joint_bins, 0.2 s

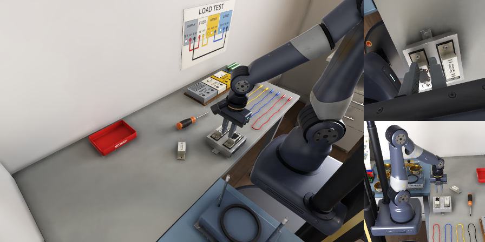R joints -32 12 119 0 48 -56, 298 150 102, 1 0 -100, 100 -2 1, 20. Torso joints 451. Base. Camera 51 693 637, 50 -57 -65, -72 -69 5

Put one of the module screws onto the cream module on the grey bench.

125 132 138 129 114 130 45 128 128 128 128
